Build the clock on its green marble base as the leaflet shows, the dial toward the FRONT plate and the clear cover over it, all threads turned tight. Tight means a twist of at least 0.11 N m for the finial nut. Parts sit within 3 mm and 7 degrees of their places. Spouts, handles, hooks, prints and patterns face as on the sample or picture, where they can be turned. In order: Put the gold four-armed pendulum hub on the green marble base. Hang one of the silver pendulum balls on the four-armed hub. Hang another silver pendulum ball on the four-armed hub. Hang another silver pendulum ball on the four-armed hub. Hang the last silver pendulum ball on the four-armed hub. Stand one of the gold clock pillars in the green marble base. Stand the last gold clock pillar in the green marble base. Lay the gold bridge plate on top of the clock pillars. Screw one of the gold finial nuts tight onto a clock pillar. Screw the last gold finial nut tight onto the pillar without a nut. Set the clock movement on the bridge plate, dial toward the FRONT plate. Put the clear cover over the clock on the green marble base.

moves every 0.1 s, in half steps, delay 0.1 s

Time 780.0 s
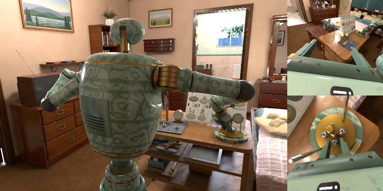C513 R625621530545587519539500408030e604543453 L416550598592526530528511405110e363571518

R500498500
R500488500
R500472500
R500446500e505470492
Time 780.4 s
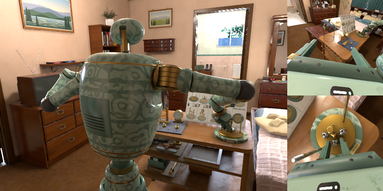C513 R626619530545587519539500408030e604543453 L416550598592526530528511405110e363571518

R500422500
R500402500
R497394499
R486398504500494500500
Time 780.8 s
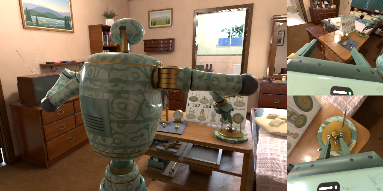C513 R625602530545587519539500408030e605536450 L416550598592526530528511405110e363571518

R470416508498486501500
R441454518498478504500
R416490527496472505500
R398516532496466505500
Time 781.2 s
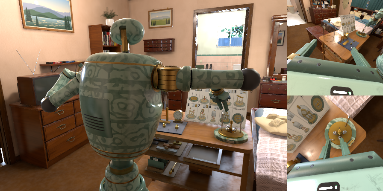C513 R617588532541588523549500413030e605530448 L416550598592526530528511405110e363571518

R390524535496462505500e501502541
R389528533496462505500
R389528533496462505500
R388528531496462505500
